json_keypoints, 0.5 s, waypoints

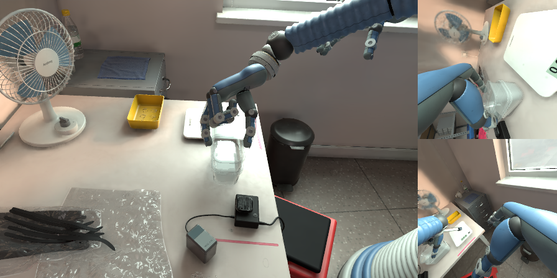R 673 -18 278, 0 73 -68, 96 -20 -21, 154, tips 26 -17 196, 37 167 199, 7 168 200, -22 168 194. L 737 454 110, -52 52 -68, -71 -71 0, 57, tips 27 -17 198, 26 -129 200, 11 -71 104, -19 -68 92. Camera 341 956 672, 51 -55 -66, -70 -71 5
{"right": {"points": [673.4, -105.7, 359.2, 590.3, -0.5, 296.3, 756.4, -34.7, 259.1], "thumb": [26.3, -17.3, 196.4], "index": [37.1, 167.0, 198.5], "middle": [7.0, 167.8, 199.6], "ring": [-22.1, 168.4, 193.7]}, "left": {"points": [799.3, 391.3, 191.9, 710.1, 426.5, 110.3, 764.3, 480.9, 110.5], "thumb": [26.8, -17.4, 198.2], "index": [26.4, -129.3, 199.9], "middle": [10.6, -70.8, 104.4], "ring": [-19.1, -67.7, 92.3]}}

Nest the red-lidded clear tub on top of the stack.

{"right": {"points": [673.1, -105.3, 359.4, 590.0, -0.2, 296.3, 756.1, -34.4, 259.3]}, "left": {"points": [798.9, 391.3, 184.0, 715.0, 431.6, 102.4, 758.3, 475.1, 102.3], "thumb": [26.7, -22.4, 198.1], "index": [26.7, -124.2, 199.8], "middle": [10.6, -70.3, 104.9], "ring": [-19.2, -67.8, 92.2]}}
